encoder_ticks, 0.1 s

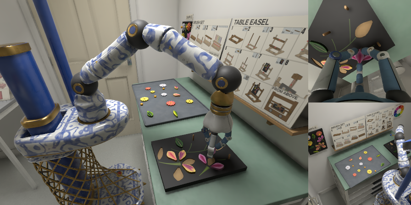R joints 18 50 -32 73 27 64 19, 520 -335 68, 0 0 -100, 31 -95 0, 31, tips 0 -14 147, 12 7 147, -37 21 147. Torso joints 528. Base. Camera 260 -673 470, 14 86 -49, 98 -20 -6
2249,2620,1679,2877,2356,2780,2269,31,0,-14,147,12,7,147,-37,21,147,528,0,0,2048

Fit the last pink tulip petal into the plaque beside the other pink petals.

2260,2636,1671,2869,2372,2775,2313,29,0,-13,146,11,7,147,-35,20,146,528,0,0,2048
